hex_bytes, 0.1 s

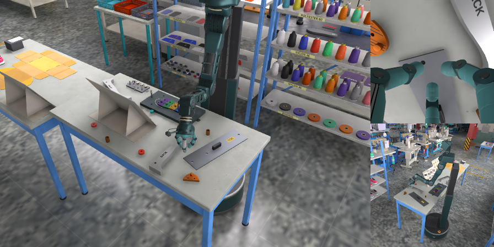R -9 1094 1187, -1 100 1, 12 -1 99, 27, tips 0 -22 152, 19 11 152, -19 11 152. Base. Camera 1204, -1 62 78, 100 1 0

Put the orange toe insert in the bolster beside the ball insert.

7A76ED8027FB8167A9D0D800800800800800800800800800800800800
